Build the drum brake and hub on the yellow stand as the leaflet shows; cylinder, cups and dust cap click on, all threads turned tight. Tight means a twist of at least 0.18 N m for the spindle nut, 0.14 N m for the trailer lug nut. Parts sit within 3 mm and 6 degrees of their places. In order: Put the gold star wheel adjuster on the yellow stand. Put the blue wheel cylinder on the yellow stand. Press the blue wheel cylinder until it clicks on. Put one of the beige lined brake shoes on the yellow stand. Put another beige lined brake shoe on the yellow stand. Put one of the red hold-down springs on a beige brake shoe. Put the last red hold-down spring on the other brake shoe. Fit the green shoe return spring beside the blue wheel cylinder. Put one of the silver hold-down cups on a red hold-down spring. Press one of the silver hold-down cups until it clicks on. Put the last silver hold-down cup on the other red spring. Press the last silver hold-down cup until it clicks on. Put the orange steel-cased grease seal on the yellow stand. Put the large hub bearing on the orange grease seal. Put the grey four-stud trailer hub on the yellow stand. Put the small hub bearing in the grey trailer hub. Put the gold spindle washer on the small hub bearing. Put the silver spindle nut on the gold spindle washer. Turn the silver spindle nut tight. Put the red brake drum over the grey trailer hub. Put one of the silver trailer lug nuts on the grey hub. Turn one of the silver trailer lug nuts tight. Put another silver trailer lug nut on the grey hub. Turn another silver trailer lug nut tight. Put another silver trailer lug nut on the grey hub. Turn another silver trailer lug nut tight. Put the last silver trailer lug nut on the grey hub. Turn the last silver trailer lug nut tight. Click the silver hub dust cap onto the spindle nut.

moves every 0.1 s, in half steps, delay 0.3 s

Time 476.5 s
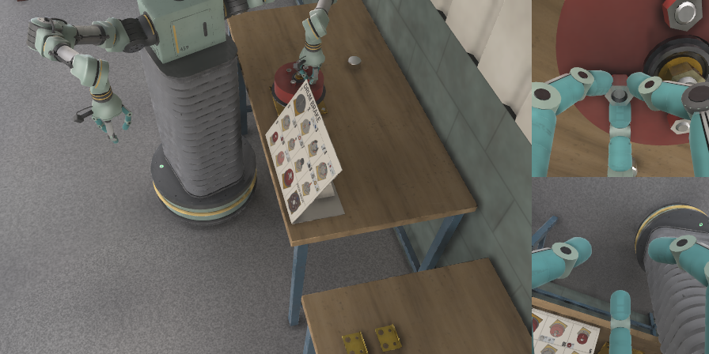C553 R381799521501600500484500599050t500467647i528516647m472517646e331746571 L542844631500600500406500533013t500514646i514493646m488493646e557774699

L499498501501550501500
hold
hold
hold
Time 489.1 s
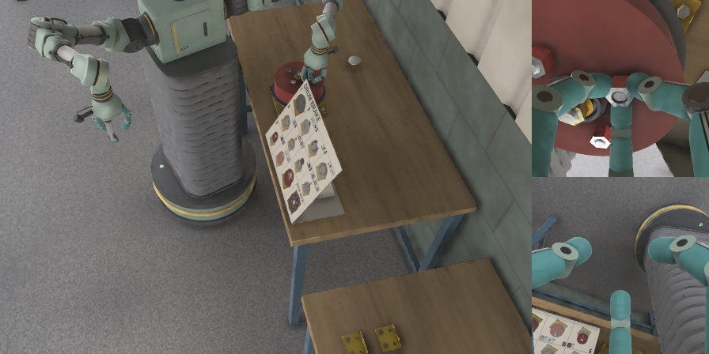C553 R381799521501600500484500599050t500467647i528516647m472517646e331746571 L542844631489599508580514442013t500514646i512492646m486493646e559783696

L499496501482646513500
L497496503483646511500e497482494
L497496503483644511500
L497496503483644511500i483515487m524510484
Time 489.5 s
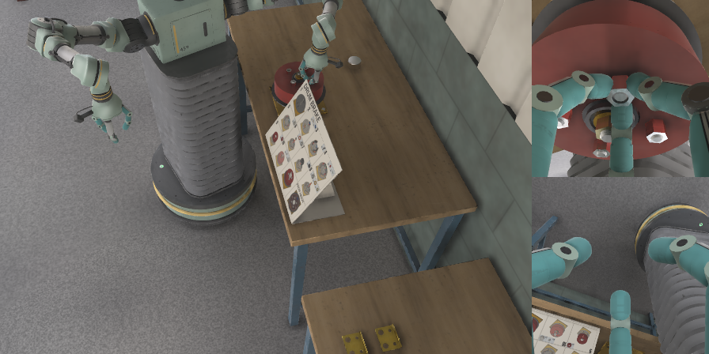C553 R381799521501600500484500599050t500467647i528516647m472517646e331746571 L542844631488599508496507400013t500514646i511492646m486493647e559781696

L497496503483644511500
L497496503483646511500
L497496503483646511500
L499496501485646513500
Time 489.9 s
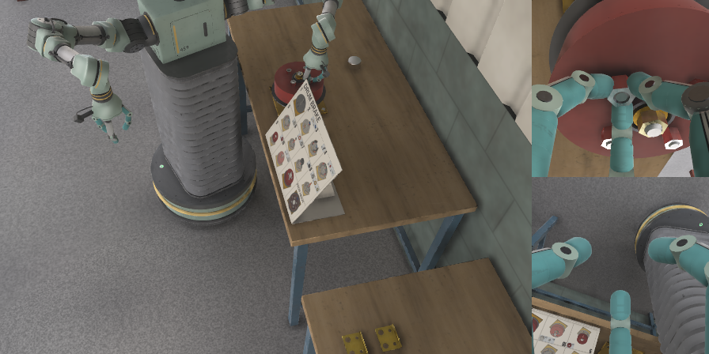C553 R381799521501600500484500599050t500467647i528516647m472517646e331746571 L542844631489599508429497430013t500515646i511492645m486494646e559779696

L499496501485644513500
L499496501485644513500e499486493
L499496501483644511500
L499496501483638511500
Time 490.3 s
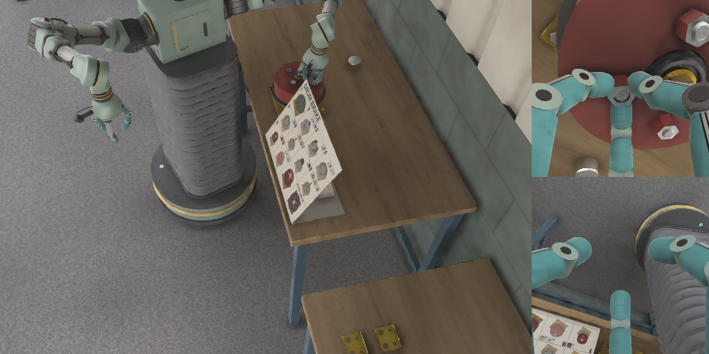C553 R381799521501600500484500599050t500467647i528516647m472517646e331746571 L542844631489599508401488509013t500515646i512493645m487493646e558778696

L497496503489598509500i481513488m521510487
hold
L499494501499518501500
hold
